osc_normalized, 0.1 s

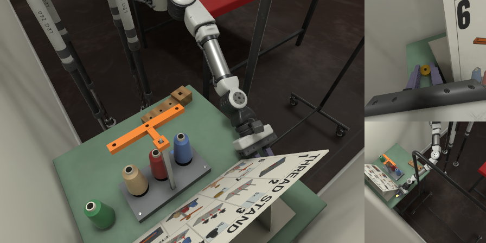R 960 299 796, 87 5 -49, 6 -100 0, 24. Base. Camera 1108 -9 1379, -58 22 -79, 43 90 -7

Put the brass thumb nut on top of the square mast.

[-0.027, 0.007, 0.083, -0.005, 0.005, 0.013, 1.00, 0.000, 0.000, 0.000]
